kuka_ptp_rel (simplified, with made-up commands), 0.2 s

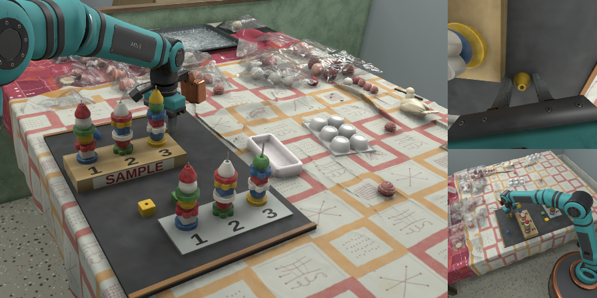R joints -48 20 94 0 66 16, 578 572 23, 0 0 -100, -54 84 0, 42. Camera 337 -487 636, 31 80 -52, 94 -33 7

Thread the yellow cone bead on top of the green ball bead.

PTP_REL {A1 -0.03, A2 0.02, A3 -0.04, A4 0.00, A5 0.06, A6 0.02}
